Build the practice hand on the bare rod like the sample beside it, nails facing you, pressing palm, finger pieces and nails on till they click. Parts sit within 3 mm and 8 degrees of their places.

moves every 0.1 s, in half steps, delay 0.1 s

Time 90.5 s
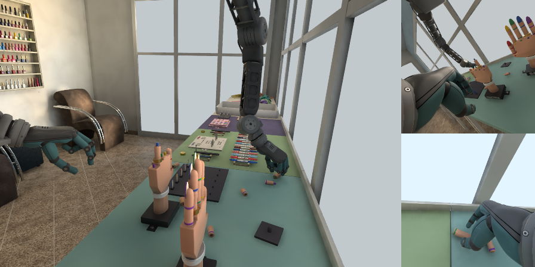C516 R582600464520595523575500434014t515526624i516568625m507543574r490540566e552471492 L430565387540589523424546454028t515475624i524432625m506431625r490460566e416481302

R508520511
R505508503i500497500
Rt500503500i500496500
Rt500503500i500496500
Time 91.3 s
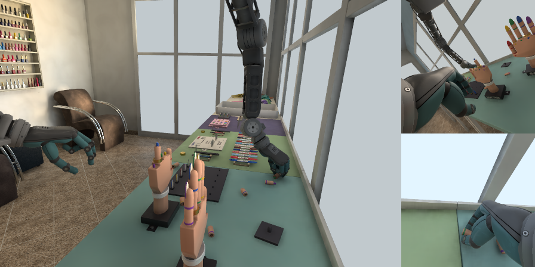C516 R584604467520595523574501433006t515531624i515562625m507543574r490540566e551473491 L430565387540589523424546454028t515475624i524432625m506431625r490460566e416481302

R481446490503512516500t501510497i501491497m500500497r500500497 L549482531498500492500t500497500i500503500m500503500
R458430476503520526500t501513496i502489496 L576472550498500488500t501493499i500504499m500504499r500500499
R428430460505526536500m500500497r500500497 L590462559497498486500t500501501i500500501m500501501r500500501
R408434450506528538500t501512497i502489497m500500497r500500497 L597458562497498484500t500494499i499503499m500504499r500500499
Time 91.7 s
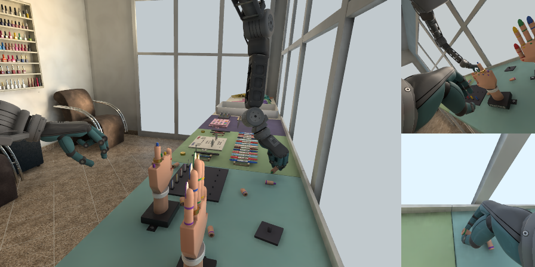C516 R579594464511597523568510427004t515532624i516560625m507544572r490540564e559461495 L440561394545587522427550454021t515471624i524435625m506434625r490460566e419483304

R403436445503528536500m500500497 L601458563496498482500t499503501i500499501m500499501r500500501
R399442445505526536500m500500497r500500497 L601458565496498482500i500499500m500499500
R399446445505526536500 L599458565496498482500t500504501e549522541
R398446442505526536500i501489496m500500497r500501497 L597460562496500482500e552520542
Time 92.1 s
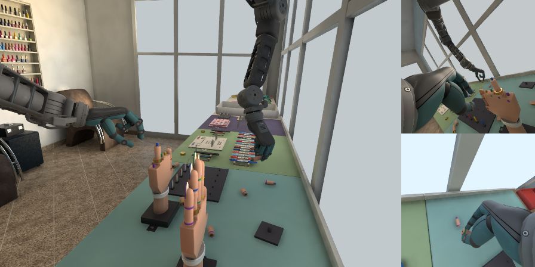C516 R557580454490596527546529416003t515533624i516560625m507544568r490540561e568448495 L462552408555581520434557451020t515470624i523435625m506435625r490460566e427488311

R398448444505524534500 L592464559497500484500e548518543
R396450442505524534500m500500497r500501498 L575470548498498488500
R394452442505524534500 L554478534498498492500e515510523
R394452442503524536500m500501498r500501498 L528488517499500496500e499508513
